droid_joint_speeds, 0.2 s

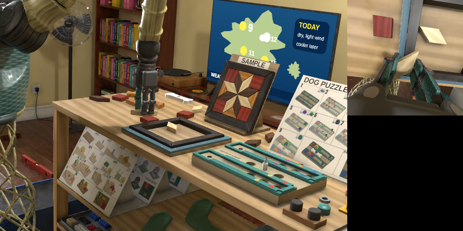R joints 147 34 2 134 -75 -29 73, 508 -327 991, 0 0 -100, -30 -95 0, 37. Torso joints 745. Base. Camera -739 -1576 1486, 72 64 -28, 68 -73 7

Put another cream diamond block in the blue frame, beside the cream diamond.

[0.23, 0.42, -0.37, -0.13, 0.00, -0.16, -0.92, 1.00, 0.003, 0.000, 0.000, 0.00]
